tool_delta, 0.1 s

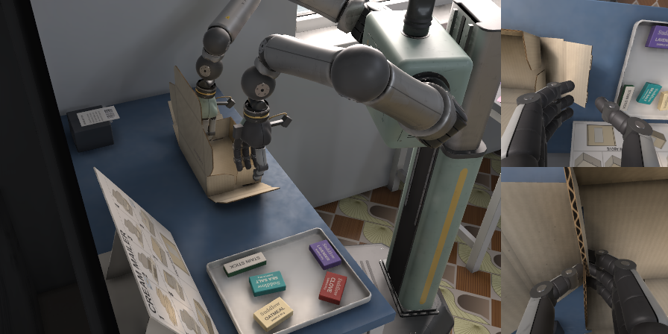R -145 992 1387, -17 98 -8, 41 0 -91, 0, tips 0 -7 143, 23 5 145, 0 7 147, -23 6 146. L 17 858 1068, -4 100 -5, 41 -3 -91, 31, tips 0 25 145, 23 -23 147, 0 -23 147, -23 -23 147. Base. Camera 1820, 1 62 78, 100 -1 0

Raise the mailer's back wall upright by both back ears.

R504497507501502500500t500526484i500488494m500480490r500483492 L504543518498504499501t500500500i500500500m500499500r500499500 B500500500
